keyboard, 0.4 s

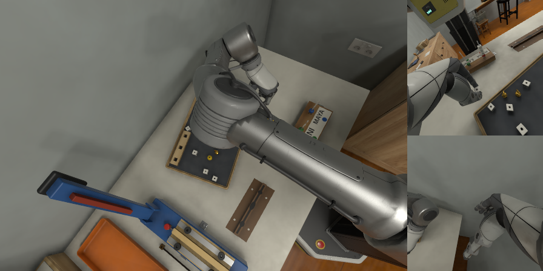R 187 317 533, 0 100 0, -64 0 77, 104, tips 9 -10 133, 25 112 135, 7 113 135, -11 113 131. L 105 683 366, -9 99 -11, -83 -2 56, 3, tips 16 -37 134, 17 -65 136, 7 -47 71, -11 -45 63. Camera 778, -12 93 34, 99 13 0

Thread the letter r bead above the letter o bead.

L> d39 r33 s61 q1 x3
